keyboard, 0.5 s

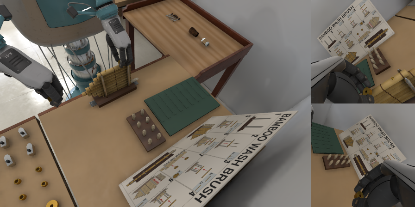R -221 366 242, 0 100 0, 92 0 -40, 10, tips 15 32 124, 24 56 126, 6 58 126. L -84 428 446, -1 100 -1, -72 0 69, 14, tips 15 -32 124, 24 -61 126, 6 -61 126. Base. Camera 586, 7 84 54, 100 -9 0

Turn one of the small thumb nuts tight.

R> x10 L> e13 x14 thumb 1 -8 -3 index -1 3 -2 middle 0 4 -2
